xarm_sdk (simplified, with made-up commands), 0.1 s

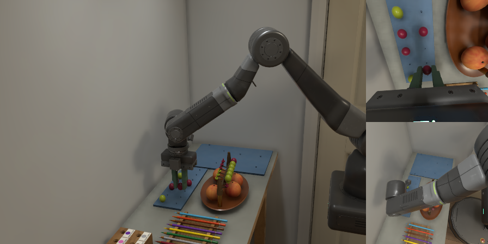R 646 142 58, 0 0 -100, -100 -1 0, 20. Camera 183 1209 703, 36 -87 -34, -93 -37 -5
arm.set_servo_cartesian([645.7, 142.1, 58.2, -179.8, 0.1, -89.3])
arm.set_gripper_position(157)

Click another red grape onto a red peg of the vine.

arm.set_servo_cartesian([636.1, 141.4, 105.3, -179.9, 0.1, -88.3])
arm.set_gripper_position(1)
